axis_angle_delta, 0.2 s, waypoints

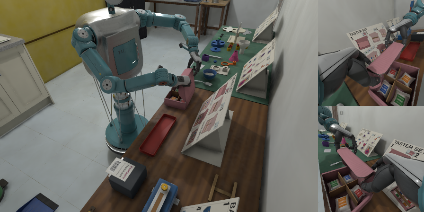R 565 13 160, -22 48 -85, 74 65 18, 28, tips 16 17 124, 15 77 125, 6 43 74. L 532 172 161, -1 -53 -85, -94 30 -18, 28, tips 15 -17 124, 15 -77 125, 6 -43 74. Base. Camera 1002 -772 772, -47 60 -65, 80 60 -2

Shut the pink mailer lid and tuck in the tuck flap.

right position: -0.2 -0.2 0.0; rotation: -0.30 -0.21 0.93 4.0; gripper: 2.8; thumb: 0.2 0.1 0.0; index: 0.0 0.0 0.0; middle: -0.1 0.0 0.0
left position: -0.2 0.0 -0.1; rotation: 0.46 -0.02 -0.89 4.0; gripper: 2.7; thumb: 0.1 -0.1 0.0; index: 0.0 0.0 0.1; middle: 0.0 0.0 0.0
base: 0.0 0.0 0.0
